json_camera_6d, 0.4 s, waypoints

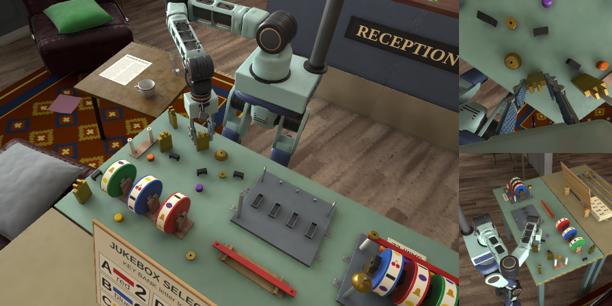R -95 -57 1080, -4 65 75, -92 27 -29, 45. Base. Camera 855, 5 -65 -76
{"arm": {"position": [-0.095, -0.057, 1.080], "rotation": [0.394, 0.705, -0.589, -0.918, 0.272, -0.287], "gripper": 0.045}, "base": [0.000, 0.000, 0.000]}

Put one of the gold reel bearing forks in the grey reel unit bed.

{"arm": {"position": [-0.095, -0.066, 1.070], "rotation": [0.394, 0.706, -0.589, -0.918, 0.273, -0.287], "gripper": 0.036}, "base": [0.000, 0.000, 0.000]}
